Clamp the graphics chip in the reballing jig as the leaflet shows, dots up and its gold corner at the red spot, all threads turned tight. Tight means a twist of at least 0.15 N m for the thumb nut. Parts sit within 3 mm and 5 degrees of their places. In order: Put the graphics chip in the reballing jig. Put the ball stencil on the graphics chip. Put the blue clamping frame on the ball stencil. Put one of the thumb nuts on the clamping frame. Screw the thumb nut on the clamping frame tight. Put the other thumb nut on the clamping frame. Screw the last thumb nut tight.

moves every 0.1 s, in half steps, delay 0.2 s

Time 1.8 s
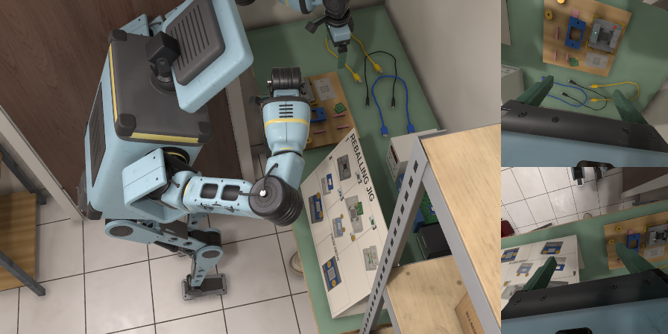C558 R500816477500600500480500598110e492774402 L537816549501600500480500598110e468775583

hold
L500500502
B500499500
L499500504
L499500506 B500498499
L498500508 B500497499
L498500510 B500496499
L497500512 B500495499
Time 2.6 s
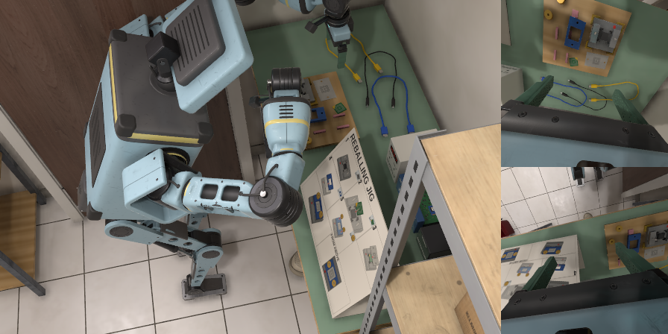C558 R500816477500600500481500598110e492774402 L537816550501600500480500598110e468775583

L496500516500498500500 B500494498
L496500516 B499493498
L496500518 B499493498
L495498519 B500493498
L495500521 B500492497
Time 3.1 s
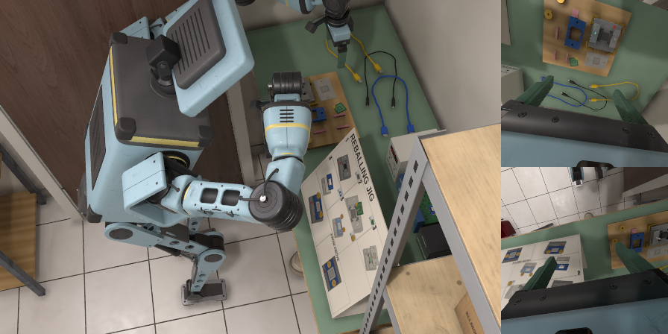C558 R501816473500600500481500598110e492774398 L537816550501600500480500598110e468775583

L496502524500498500500 B500491497
L495500523 B500490497
L494498525 B500489497
L494500527 B499489497
L493502529500498500500 B499489497
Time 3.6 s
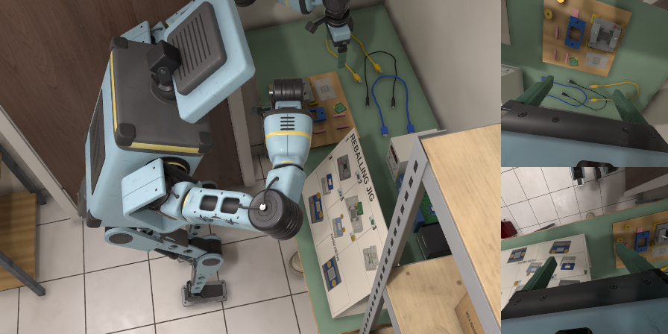C558 R501816468500600500482500598110e491774393 L537816550501600500480500598110e468776583

L493500531 B499488496
L492500535e487494520 B500487496
L493500533500498500500 B500487496
L493500533 B500486496
L492500537 B499485496
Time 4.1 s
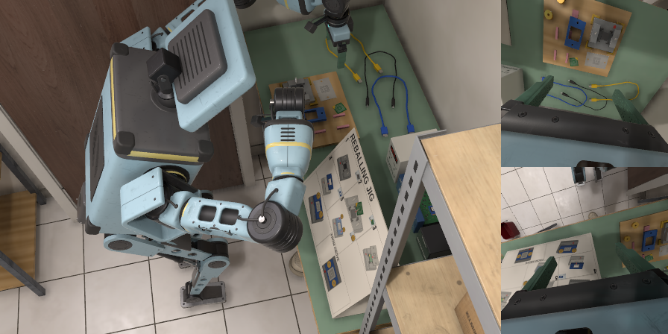C558 R502816460500600500483500599110e491774385 L537816550501600500480501598110e467776581

L492498539500498500500 B499485496
L490498537 B499485495
L490500539 B499485495
L492502541500498502500 B500484495
L492500541 B500484495
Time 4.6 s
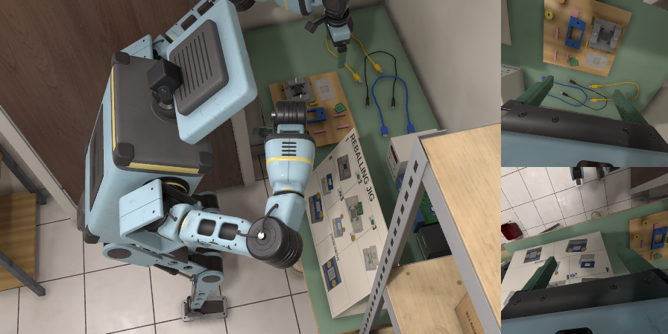C558 R503816450500600500485500599110e491774376 L537815549501600499480501598110e466776578

L492500541500498500500 B499483495
L490500543502498500500e482496521 B499483495
L488498545 B499483495
L490498543500498500500 B499483495
L490504545500496500500 B500483495
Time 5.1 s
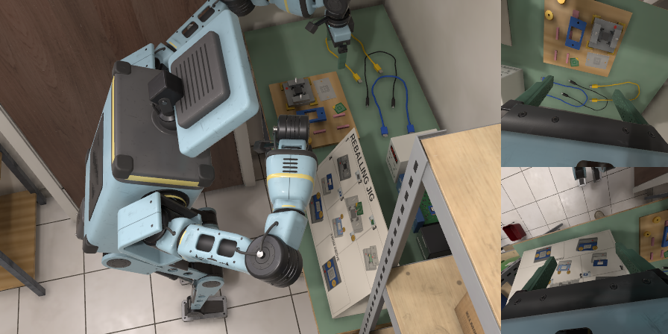C558 R503816440500600500487500599110e490774365 L537816549500600500481500598110e465777574

L490502545 B500482495
L491500545500498500500 B499482495
L489498545 B499482495
L489498543500498500500 B499482495
L491500547 B499482495
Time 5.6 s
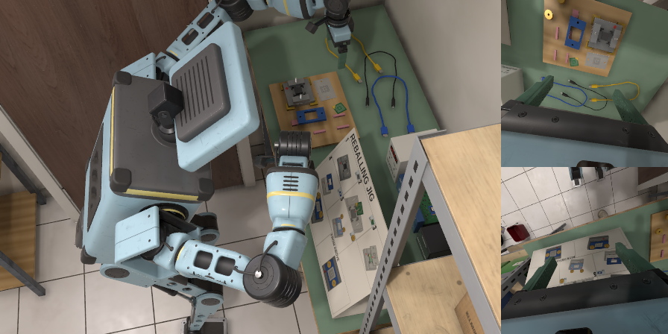C558 R504816427500600500489500599110e489774352 L537816549500600500480500598110e464779568

L491502545500498500500e483498516 B499483494
L489500545500498500500 B500483494
L490500545500498500500 B500483495
L492500545500498500500 B499482495
L490500543500498500500 B499482495
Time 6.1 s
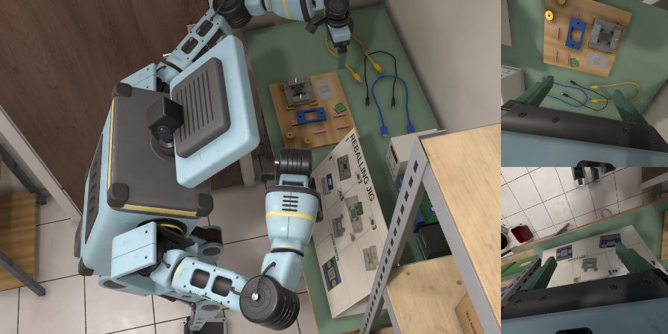C558 R504816417500600500491500600110e488774343 L537816549501600499481501598110e463779563

L489498541502498500500 B499483495
L491500541502498500500 B500484495
L493502543500498500500 B500484495
L491502541 B499484495
L492498539500498500500 B499484496
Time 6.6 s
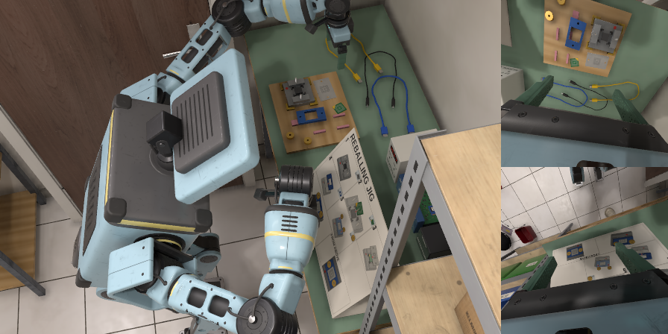C558 R504816405500600500493500600110e486774332 L537815549500600500481500598110e462780557

L490498537 B499485496
L492500539500498500500e489498507 B499485496
L492502537500498500500e491498507 B500485495
L492500535e491496505 B500486495
L493500533500498500500e493500505 B500487496
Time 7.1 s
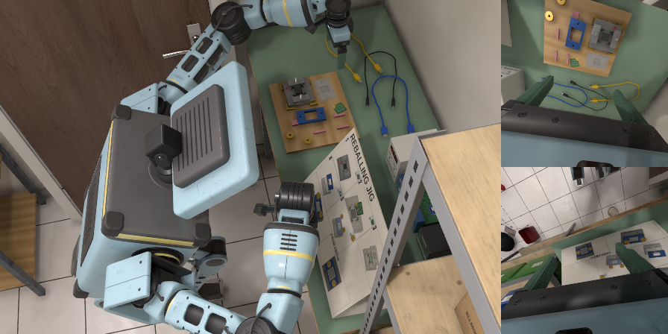C558 R504816395500600500494500600110e485774320 L537816549501600499481501598110e462781548

L493500533 B499487497
L493500534500498500500 B499488497
L493500530502498500500 B499488496
L494500528 B500489496
L494500526 B500489497
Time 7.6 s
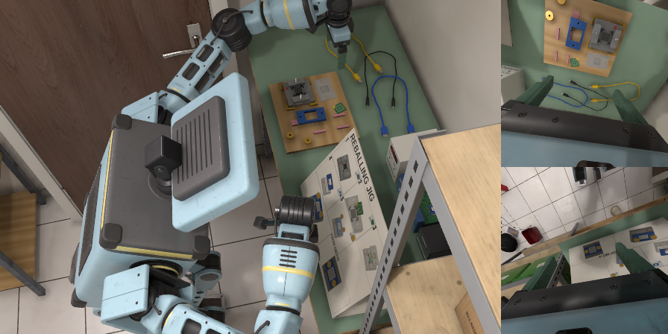C558 R503816386500600500496500600110e483774312 L537816549501600499480501598110e463782542

L496500526500498500500 B500490497
L496500526 B500491497
L494500522 B499491497
L495502520 B499492498
L495500518 B500493498
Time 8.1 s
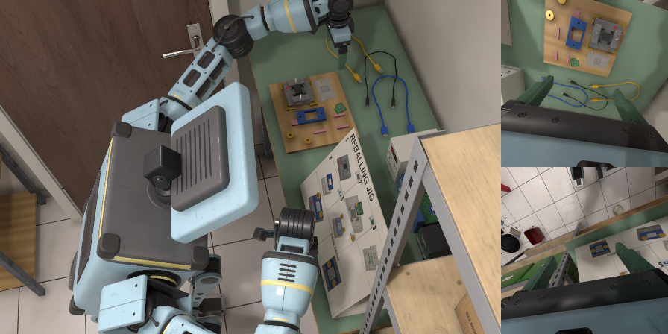C558 R503816380500600500497500600110e482774307 L537815549501600500480500598110e464782537

L497500518500498500500 B500494498
L499502516 B500494498
L497500512 B500495499
L497498510 B500496499
L497500510 B500497499
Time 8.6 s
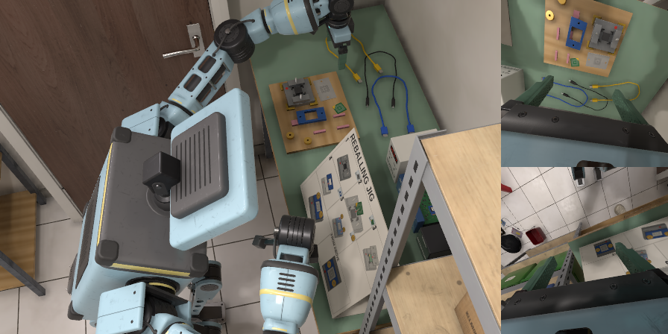C558 R503816375500600500498500600110e481774303 L537816549501600500480501598110e464783533

L499502508 B500497499
hold
L500500500
hold
hold
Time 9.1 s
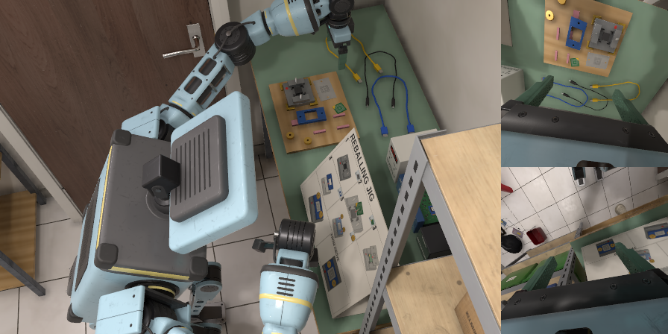C558 R503816373500600500498500600110e481774301 L537816548501600500481500598110e465783531

L502516496500512500460
L504538492500528500460
L507568488500548500460
L509590485500564500460
L509604481500574500465
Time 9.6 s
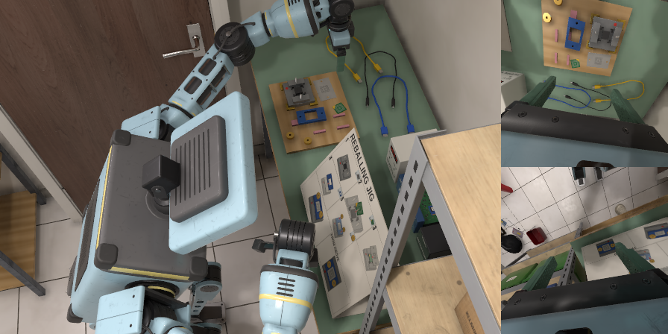C558 R503816373500600500498500600110e481774301 L538821547501600500495500600088e464786534

L511608479500578500500e501536510
L511608481500578500500
L509606481500578500500
L509594483498570500500
L507582484498560500500
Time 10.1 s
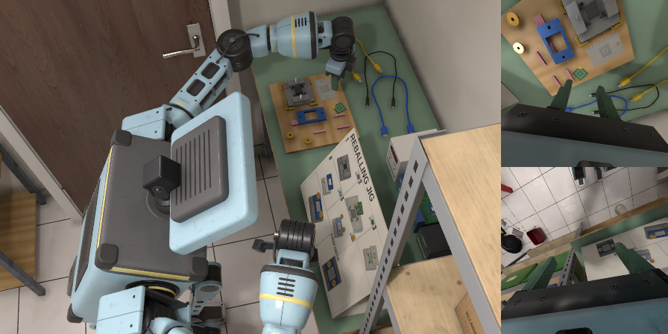C558 R503816373500600500498500600110e481775301 L541847543500600500554500584045e464795536

L507558488500542500500
L504534492500526500500
L502514496500512500500
hold
hold
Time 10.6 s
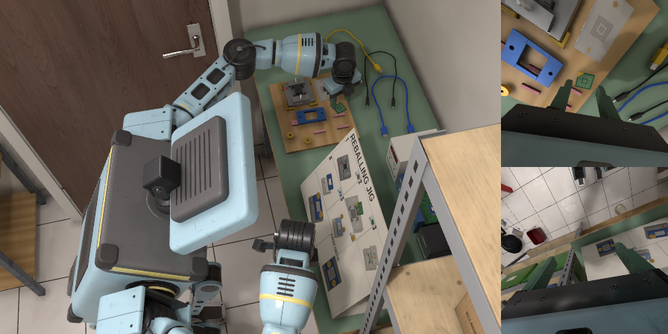C558 R503816373500600500498500600110e481775301 L543866539500600500587500548045e466804536

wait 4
L498510504
L498520504
L500524504
L500522502
L500520500e500502498
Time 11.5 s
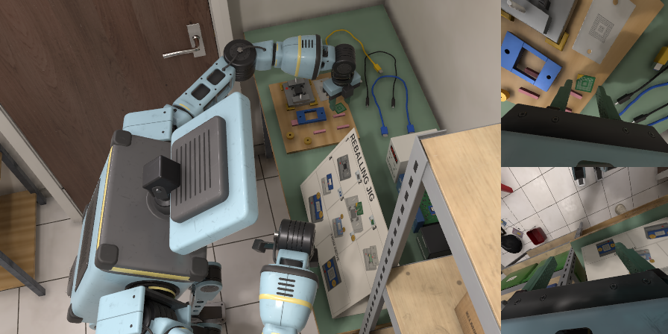C558 R503816373500600500498500600110e481775301 L542868540500600500587500548045e466805536

L500516500e500500498
L500508500
hold
hold
L498506500500500500485
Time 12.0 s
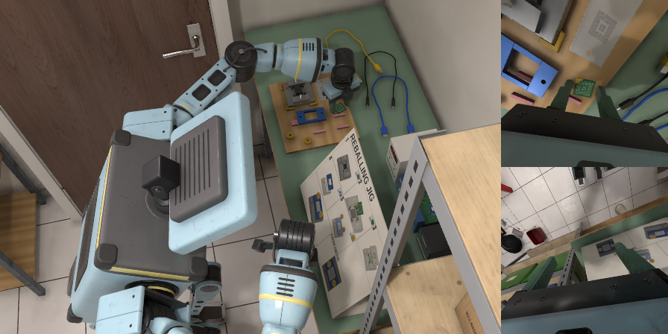C558 R503816373500600500498500600110e481774301 L542872540500600500587499549045e466805535

hold
hold
hold
hold
L502506502500500500495
hold
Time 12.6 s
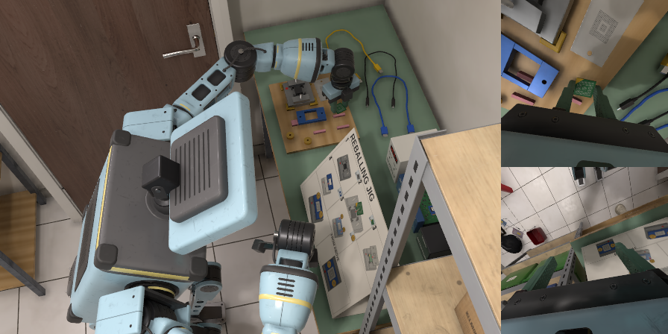C558 R503816373500600500498500600110e481774301 L542872540501600500587499548034e466805536

hold
L500506500
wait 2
L498490502
L492474505500502502500
L465458518500510500500
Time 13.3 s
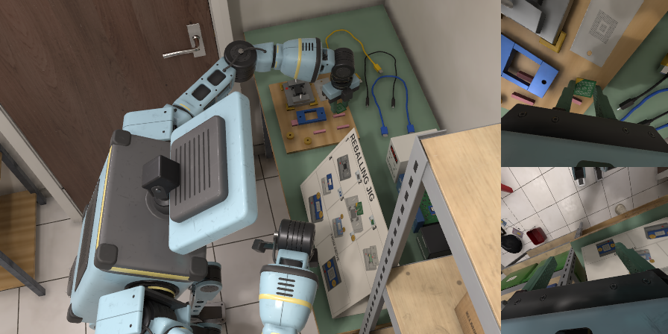C558 R503816373500600500498500600110e481774301 L542871540500600500587500548034e465805536

L434454532500518500500
L415456545500522500500
L411460547498524500500
L409462546498524502500e409496540
L413470545500524502500
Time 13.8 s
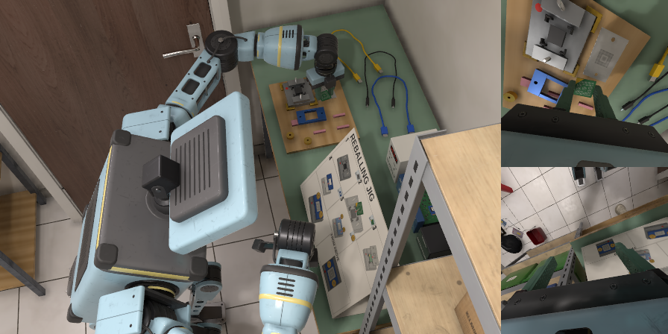C558 R503816373500600500498500600110e481774301 L528861547501600500593499536034e453802544

L430500536500520500500
L450532523500514500500
L475538512
L492530503500502502500
L500516500
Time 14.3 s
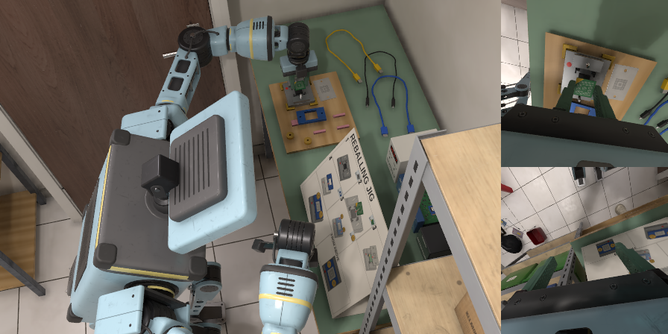C558 R503816373500600500498500600110e481774301 L509861557501600500598499520034e432804551

hold
hold
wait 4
L500502500498500498500
L502508500496502498500
L502510500
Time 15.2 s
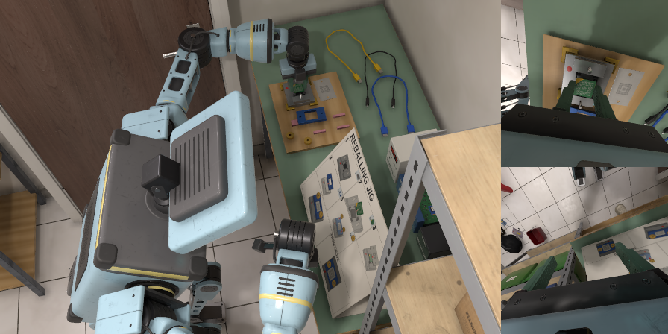C558 R503816373500600500498500600110e481774301 L509864557501600500598499519034e431805552

L500510500
L500508500
L500508502
L500506502
L500500500
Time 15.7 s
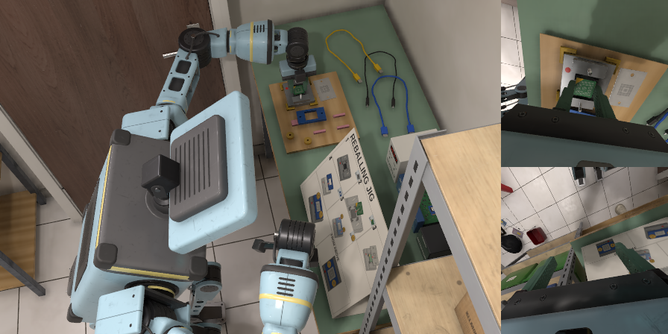C558 R503816373500600500498500600110e481774301 L509866557501600498598499518034e432806552

hold
hold
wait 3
L500500502500500500510
L500500502500500500508
L500500500
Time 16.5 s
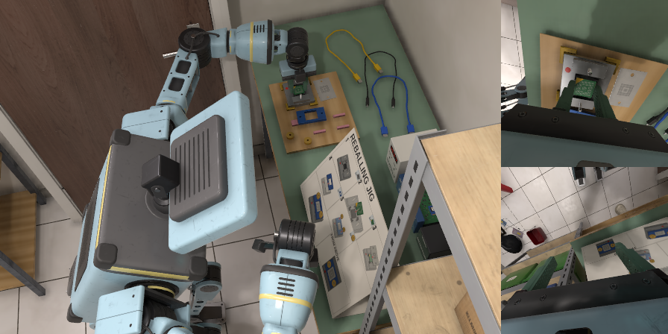C558 R503816373500600500498500600110e481774301 L509866557501600498598499518035e432806552

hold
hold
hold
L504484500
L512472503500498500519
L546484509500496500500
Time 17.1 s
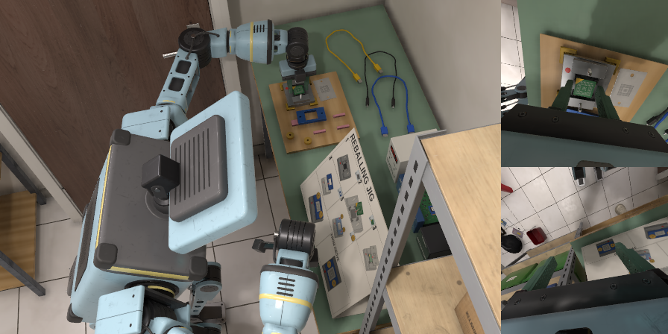C558 R503816373500600500498500600110e481774301 L509865557501600498598499518042e431806552

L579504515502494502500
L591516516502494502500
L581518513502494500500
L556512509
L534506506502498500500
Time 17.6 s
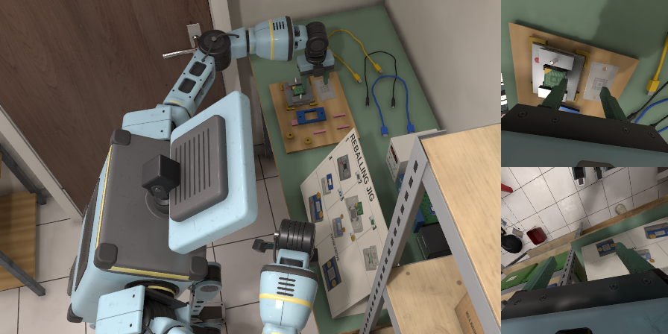C558 R503816373500600500498500600110e481774301 L527865560500600499597500523061e451805545

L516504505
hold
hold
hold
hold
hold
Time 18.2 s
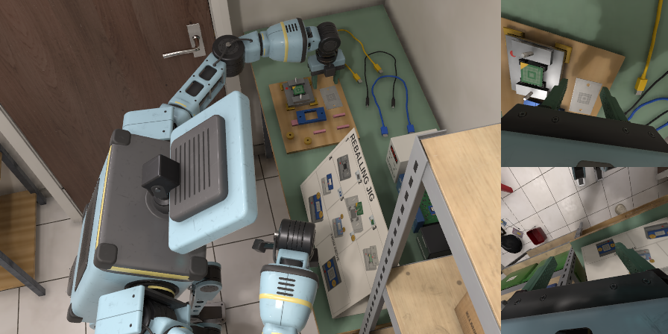C558 R503816373500600500498500600110e481774301 L532866561500600499597500524061e457805542

hold
L505500490
L509500479e504492496
L516500465
L521500459500502498500
L516500465
L509500477500502500500
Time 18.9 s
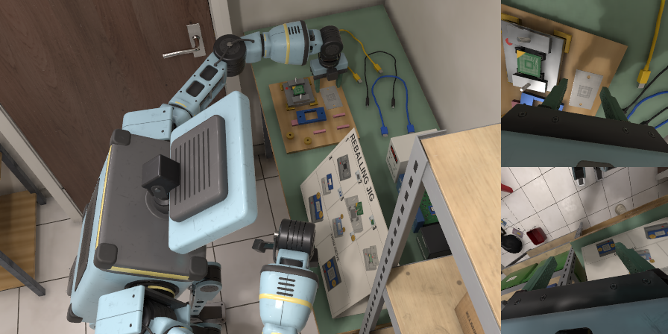C558 R503816373500600500498500600110e481774301 L535866555501600500597499523061e459804541

L505500490
hold
hold
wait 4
L500510500
L500522500
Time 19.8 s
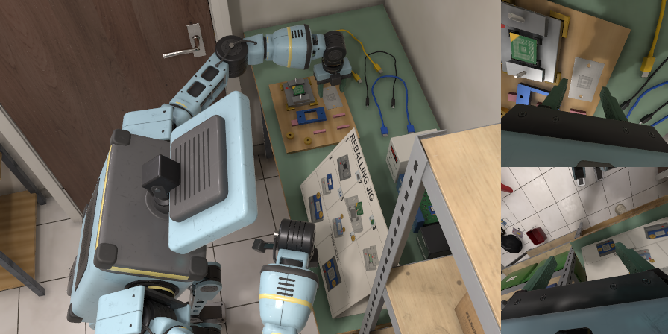C558 R503816373500600500498500600110e481774301 L536866552501600500597499523061e460804540

L500526500
L502524500
L500522500
L500520500
L500512500500500500503
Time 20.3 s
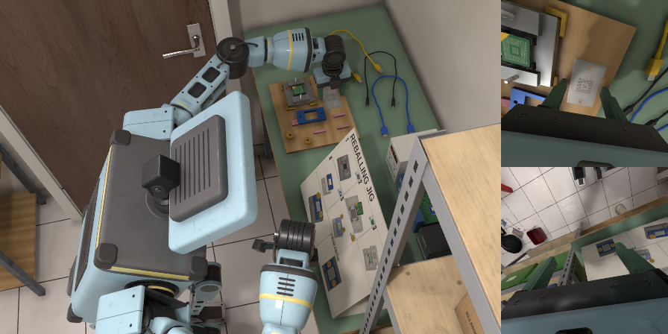C558 R503816373500600500498500600110e481774301 L536871552501600500597499523061e460806540

L500512500500500502503
L498512500
hold
hold
hold
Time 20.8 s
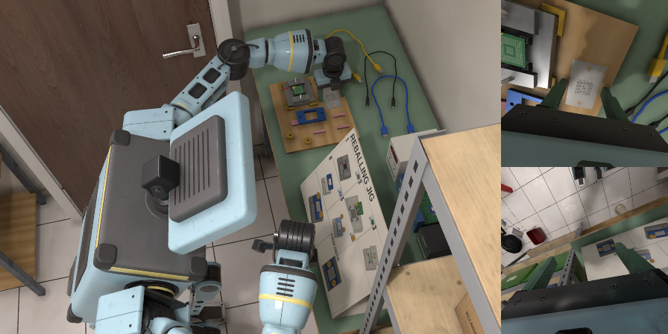C558 R503816373500600500498500600110e481774301 L536872552501600500597499523064e461807539

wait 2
L498512500500500500497
hold
L500512500500500500497
hold
L500512502500500500497
hold
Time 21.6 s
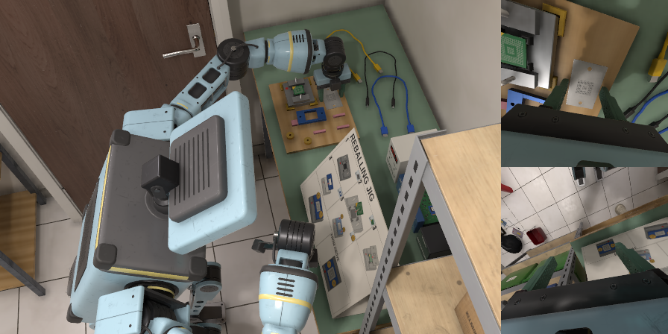C558 R503816373500600500498500600110e481774301 L536872552501600500597499523058e460807540

L500512502500500500497
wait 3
L500496502
L494478502
L470454506500502500500
L439442510e436474536
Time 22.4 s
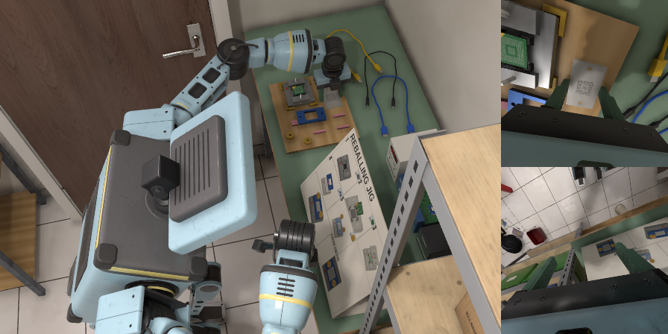C558 R503816373500600500498500600110e481774301 L536871552501600500597500523056e460807540

L417446515500502498500
L407456516498504500500
L411472517498504502500
L427480514
L455498509500502500500
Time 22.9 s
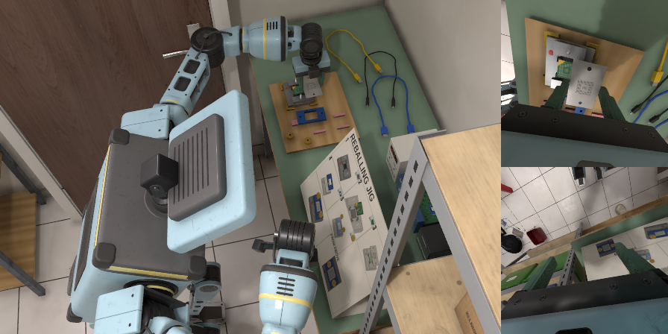C558 R503816373500600500498500600110e481774301 L517858555501600500598499520056e442803548

L482514503
L496516500
hold
hold
hold
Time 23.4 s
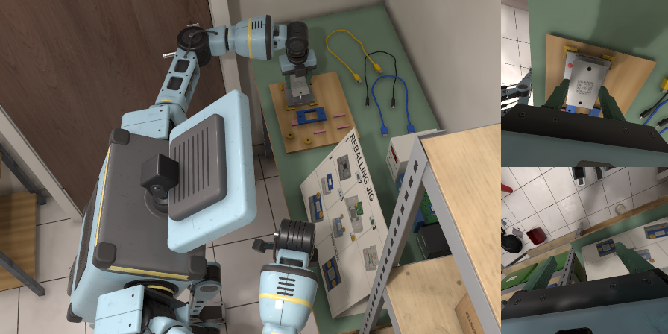C558 R503816373500600500498500600110e481774301 L509859557501600500598499519056e431804552

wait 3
L500502500
L500506500
L500510500
L500512500
L500510500
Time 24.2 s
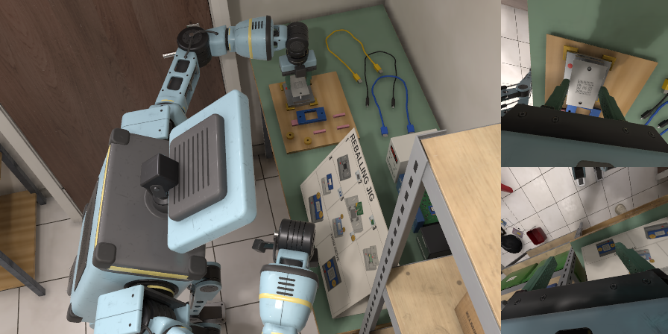C558 R503816373500600500498500600110e481773301 L509860557501600500598499519056e431804552

L500510500
L500510500
L500510500
L500510500
L500512500
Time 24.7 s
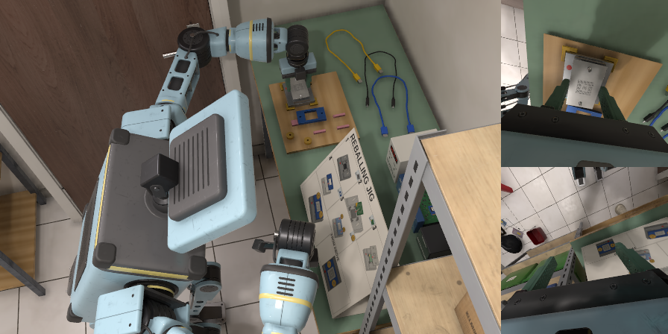C558 R503816373500600500498500600110e481773301 L509863557501600500598499519056e431805552

L500510500
L500508500
L500508500
hold
L500500500
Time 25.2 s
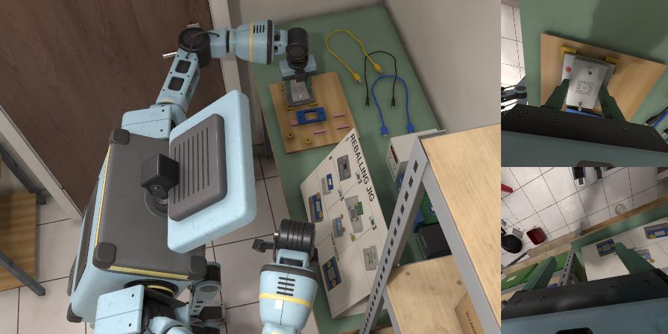C558 R503816373500600500498500600110e481773301 L509865557501600500598499519056e431805552

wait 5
L500500500500500500508
hold
hold
hold
hold
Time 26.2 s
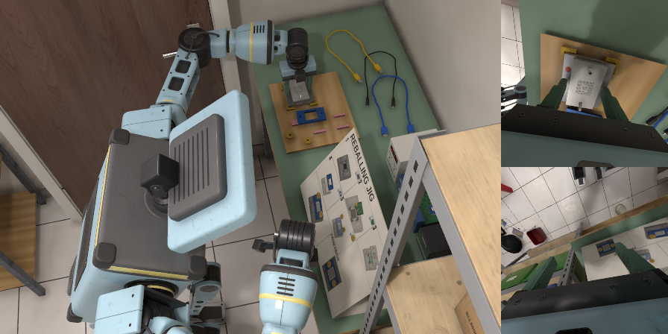C558 R503816373500600500498500600110e481773301 L509865557501600500598499519064e431806552

hold
L500484496500494500500
L503470490498482500500
L510476473494452500500
L517490455492422500500
L521500447492406502500
L521504445490402501500
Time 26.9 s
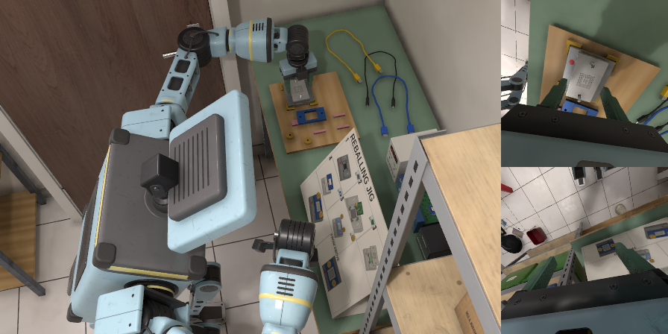C558 R503816373500600500498500600110e481773301 L510861552502600497590499543064e432805551

L519506445488400503500
L519504445488402503500e518494497
L519504449490410505500
L517504457490422505500
L510512471492448503500
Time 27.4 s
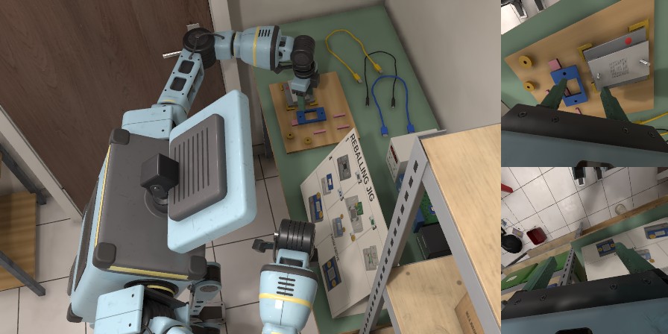C558 R503816373500600500498500600110e481773301 L515862539505599491531507595064e436805550

L507514482496472502500
L502510492498488502500
L500504498
hold
hold
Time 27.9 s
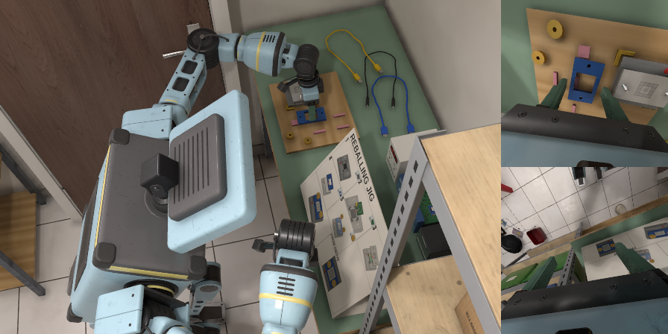C558 R503816373500600500498500600110e481773301 L518864532506599487489513598064e438805550

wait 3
L500508500500500500503
L500514498
L500520498
L502520496
L502518498
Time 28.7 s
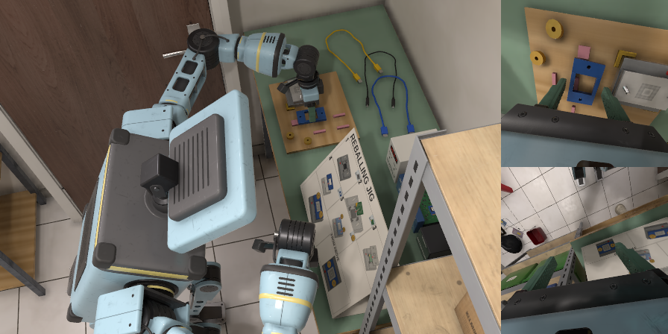C558 R503816373500600500498500600110e481773301 L518866532506599487489514598067e439806550

L500512498
L500508500
hold
L500500500
hold
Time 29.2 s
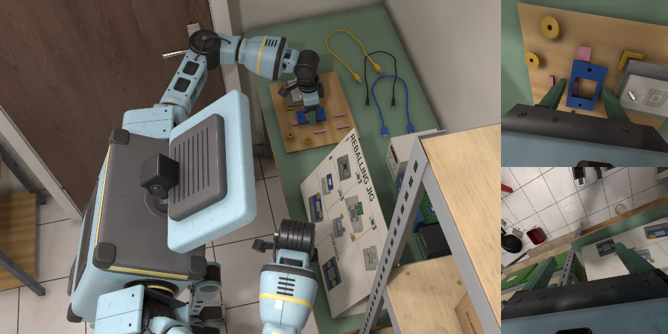C558 R503816373500600500498500600110e481773301 L519870532506599487489514598067e439806550

L500500500500500500483
L500500500
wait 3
L500500500500500500492
hold
hold
L500484502
L498466506500502498500
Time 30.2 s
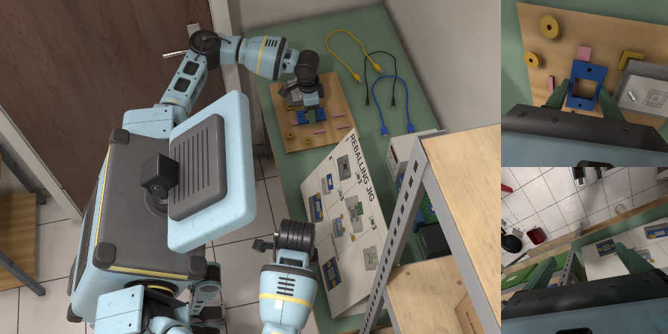C558 R503816373500600500498500600110e481773301 L519870532506599487489514598055e439806550

L493444518504520498500
L488434531506542496500
L483450541508566497500
L481476549510582497500
L483494551512588497500e490494505
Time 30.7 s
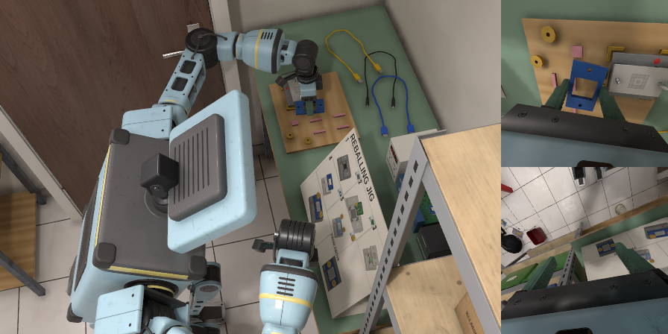C558 R503816373500600500498500600110e481773301 L517858536506599489510510599055e436804550

L483500549510590497500e488494503
L483498549510592499500
L481500549510590501500
L483502543508580500500
L488502535506566500500
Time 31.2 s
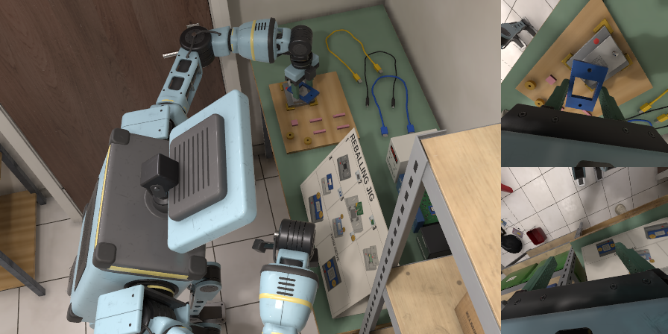C558 R503816373500600500498500600110e481773301 L512856548502600495575501566055e433804551

L493506524506544500500
L495512512504524500500
L498510504502510500500
hold
L500500500
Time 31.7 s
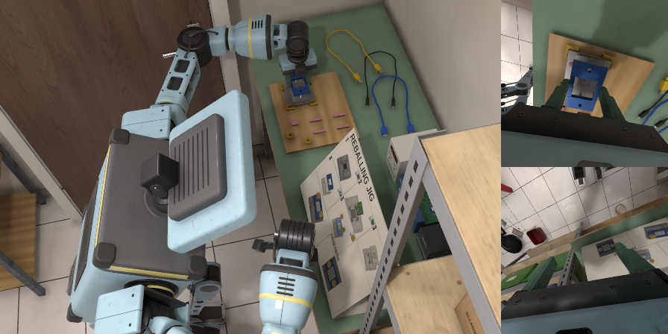C558 R503816373500600500498500600110e481773301 L509858556501600500598499521055e432805552

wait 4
L500502500
L500506500
L502508500500500502500
L502510500
L500510500
